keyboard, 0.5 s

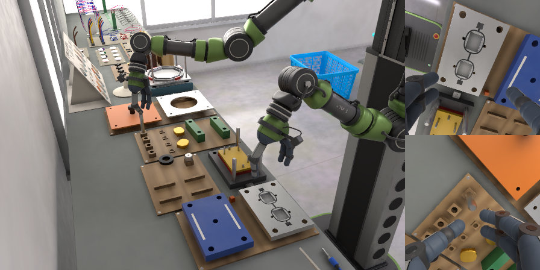R -244 607 1201, 4 99 9, 34 -10 93, 18, tips 0 -18 145, 12 18 146, -12 17 146. L 165 571 768, 0 100 0, -82 0 -57, 87, tips 0 53 145, 12 -51 147, -12 -51 147. Base. Camera 737, -1 52 85, 100 3 0

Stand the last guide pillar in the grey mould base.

R> a5 w1
